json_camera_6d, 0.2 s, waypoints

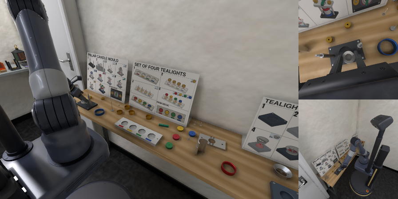R -439 0 925, 28 52 81, 85 26 -46, 38. Base. Camera 535, 1 -86 -51
{"arm": {"position": [-0.439, 0.000, 0.925], "rotation": [0.449, -0.812, 0.374, 0.850, 0.258, -0.460], "gripper": 0.038}, "base": [0.000, 0.000, 0.000]}

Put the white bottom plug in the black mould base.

{"arm": {"position": [-0.445, 0.001, 0.935], "rotation": [0.451, -0.811, 0.372, 0.848, 0.260, -0.461], "gripper": 0.000}, "base": [0.000, 0.000, 0.000]}
